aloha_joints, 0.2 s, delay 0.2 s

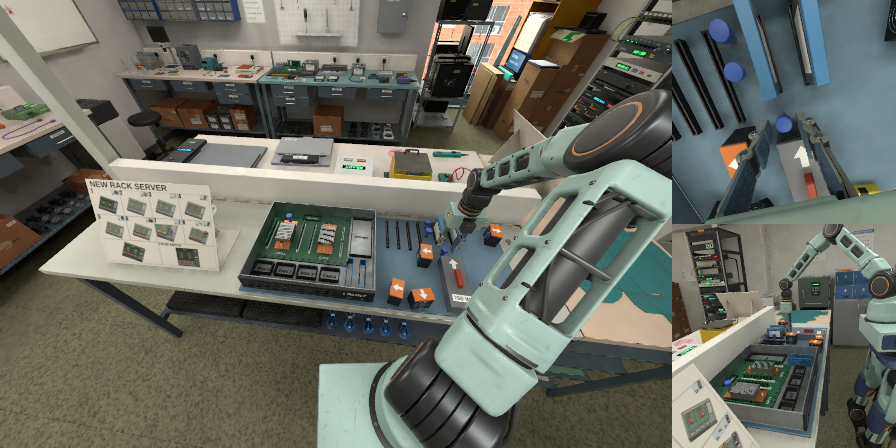R joints 50 44 26 98 -26 44 -2, 473 -266 64, 0 0 -100, -15 -99 0, 38. Torso joints 441. Base. Head -1 47. Camera 0 133 697, 68 -1 -73, -2 -100 0
[0.876, 0.764, 0.458, 1.715, -0.462, 0.769, -0.042, 0.28, 0.441, 0.000, 0.000, 0.000, -0.018, 0.820]

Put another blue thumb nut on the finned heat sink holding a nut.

[0.867, 0.780, 0.450, 1.706, -0.467, 0.766, -0.037, 0.28, 0.441, 0.000, 0.000, 0.000, -0.018, 0.820]
